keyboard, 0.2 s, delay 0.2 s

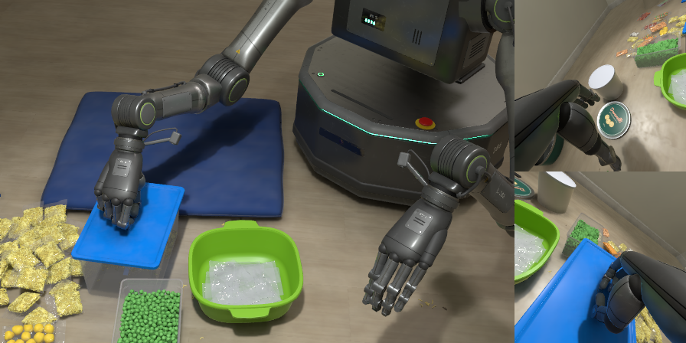R -235 1024 1098, -1 100 -1, -19 -2 -98, 2, tips 21 40 126, 22 69 127, 8 51 87, -11 48 78, -25 47 70. L 286 894 833, 0 100 0, 67 0 74, 114, tips 18 13 147, 25 -124 148, 5 -125 149, -15 -125 145, -33 -123 122. Camera 1151, 3 62 78, 100 -4 0

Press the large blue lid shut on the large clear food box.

R> x2 index 0 -1 -1 middle 0 0 -4 ring 0 0 -1 little 1 1 -2
